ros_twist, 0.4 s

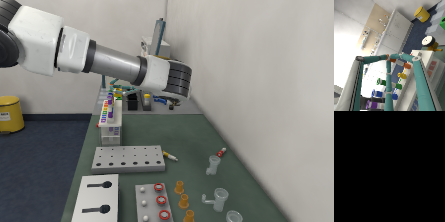R 533 -391 222, 34 93 -17, -7 -16 -98, 9, tips 0 -11 198, 10 4 198, -10 3 198. Base. Camera -460 -444 541, 89 -19 -40, -18 -98 8

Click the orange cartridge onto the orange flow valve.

twist: {linear: {x: 0.000, y: 0.000, z: -0.021}, angular: {x: 0.00, y: 0.01, z: 0.00}}
gripper: {position: 0.033}
thumb: {thumb_x: 0.000, thumb_y: 0.000, thumb_z: 0.000}
index: {index_x: 0.000, index_y: 0.000, index_z: 0.002}
middle: {middle_x: 0.000, middle_y: 0.000, middle_z: 0.000}
cmd_vel: {linear: {x: 0.000, y: 0.000}, angular: {z: 0.000}}
